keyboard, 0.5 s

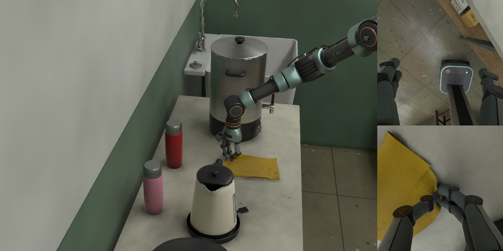R 172 1144 1633, -1 100 2, -61 -2 79, 0, tips 0 -8 146, 12 4 147, -12 4 147. L 473 1000 784, 0 100 0, -57 0 82, 126, tips 0 75 145, 12 -74 147, -12 -74 147. Camera 1161, 0 52 85, 100 0 0

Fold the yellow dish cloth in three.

R> d23 r29 s24 e12 thumb 0 3 -2 index 0 -2 -2 middle 0 -2 -2
